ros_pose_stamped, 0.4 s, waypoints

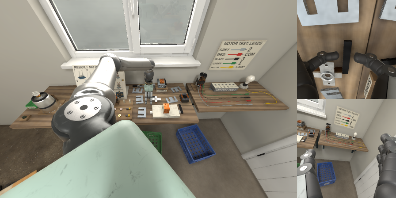R 472 -405 466, 75 65 -13, 65 -66 38, 126, tips 0 -75 145, 23 74 147, 0 74 147, -23 74 147. L 514 554 19, 0 0 -100, 66 75 0, 26, tips 0 23 129, 23 -102 130, 0 -21 131, -23 -102 130. Base. Head 50 47. Camera 104 61 675, 43 52 -74, 77 -64 0
right_pose: {position: {x: 0.4717, y: -0.4046, z: 0.4662}, orientation: {x: -0.638, y: -0.397, z: -0.651, w: 0.106}}
right_gripper: {position: 0.1261}
right_thumb: {thumb_x: 0.0000, thumb_y: -0.0753, thumb_z: 0.1451}
right_index: {index_x: 0.0230, index_y: 0.0736, index_z: 0.1467}
right_middle: {middle_x: 0.0000, middle_y: 0.0736, middle_z: 0.1467}
right_ring: {ring_x: -0.0230, ring_y: 0.0736, ring_z: 0.1467}
left_pose: {position: {x: 0.5136, y: 0.5535, z: 0.0187}, orientation: {x: -0.351, y: -0.936, z: -0.001, w: 0.001}}
left_gripper: {position: 0.0262}
left_thumb: {thumb_x: 0.0000, thumb_y: 0.0226, thumb_z: 0.1289}
left_index: {index_x: 0.0230, index_y: -0.1020, index_z: 0.1298}
left_middle: {middle_x: 0.0000, middle_y: -0.0213, middle_z: 0.1307}
left_ring: {ring_x: -0.0230, ring_y: -0.1020, ring_z: 0.1298}
base: {forward: 0.0000, left: 0.0000, turn_left: 0.000}
head: {pan: 0.879, tilt: 0.828}

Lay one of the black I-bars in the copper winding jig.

right_pose: {position: {x: 0.4720, y: -0.4045, z: 0.4661}, orientation: {x: -0.638, y: -0.397, z: -0.651, w: 0.106}}
left_pose: {position: {x: 0.5126, y: 0.5549, z: -0.0025}, orientation: {x: -0.351, y: -0.936, z: -0.009, w: -0.001}}
left_gripper: {position: 0.0268}
left_thumb: {thumb_x: 0.0000, thumb_y: 0.0225, thumb_z: 0.1289}
left_index: {index_x: 0.0230, index_y: -0.1035, index_z: 0.1291}
left_middle: {middle_x: 0.0000, middle_y: -0.0215, middle_z: 0.1308}
left_ring: {ring_x: -0.0230, ring_y: -0.1035, ring_z: 0.1291}
